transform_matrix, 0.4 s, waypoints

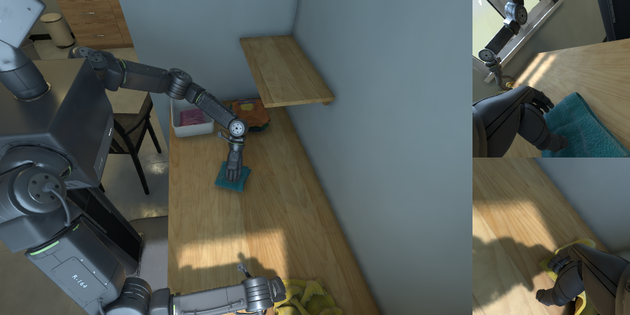R 541 -350 28, -20 -5 -98, 94 27 -20, 40, tips 13 13 105, 17 66 105, 3 66 105, -11 66 102, -23 68 92. L 480 94 56, -1 0 -100, 31 95 -1, 52, tips 13 -7 105, 17 -72 105, 4 -72 105, -10 -72 102, -23 -74 92. Base. Camera 417 -461 864, 9 62 -78, 99 -13 2
right matrix: -0.277 0.941 -0.197 0.541 0.961 0.272 -0.053 -0.350 0.003 -0.204 -0.979 0.028; gripper: 0.040; thumb: 0.013 0.013 0.105; index: 0.017 0.066 0.105; middle: 0.003 0.066 0.105; ring: -0.011 0.066 0.102; little: -0.023 0.068 0.092
left matrix: -0.952 0.307 -0.007 0.480 0.307 0.952 -0.004 0.094 0.005 -0.006 -1.000 0.056; gripper: 0.052; thumb: 0.013 -0.007 0.105; index: 0.017 -0.072 0.105; middle: 0.004 -0.072 0.105; ring: -0.010 -0.072 0.102; little: -0.023 -0.074 0.092
base: 0.000 0.000 0.000

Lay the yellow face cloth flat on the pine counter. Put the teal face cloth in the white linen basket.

right matrix: -0.277 0.941 -0.196 0.541 0.961 0.272 -0.053 -0.350 0.003 -0.203 -0.979 0.017; index: 0.018 0.066 0.106; little: -0.023 0.068 0.091
left matrix: -0.929 0.369 -0.003 0.479 0.369 0.929 0.000 0.086 0.003 -0.001 -1.000 0.023; index: 0.017 -0.071 0.105
